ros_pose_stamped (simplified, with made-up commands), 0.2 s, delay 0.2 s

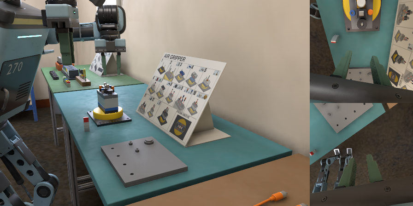R 442 -364 306, 0 1 -100, 16 -99 -1, 23. L 458 4 214, 3 -8 -100, 97 25 0, 40. Base. Camera 696 -991 381, -7 96 -28, 100 7 -1
right_pose: {position: {x: 0.4420, y: -0.3645, z: 0.3058}, orientation: {x: -0.997, y: -0.080, z: -0.003, w: 0.004}}
right_gripper: {position: 0.0231}
left_pose: {position: {x: 0.4576, y: 0.0039, z: 0.2140}, orientation: {x: 0.613, y: 0.789, z: -0.024, w: 0.035}}
left_gripper: {position: 0.0402}
base: {forward: 0.0000, left: 0.0000, turn_left: 0.000}

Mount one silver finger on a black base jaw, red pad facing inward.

right_pose: {position: {x: 0.4418, y: -0.3647, z: 0.3059}, orientation: {x: -0.997, y: -0.080, z: -0.002, w: 0.004}}
left_pose: {position: {x: 0.5326, y: 0.0660, z: 0.2419}, orientation: {x: 0.536, y: 0.835, z: -0.067, w: 0.110}}
base: {forward: 0.0000, left: -0.0001, turn_left: 0.000}
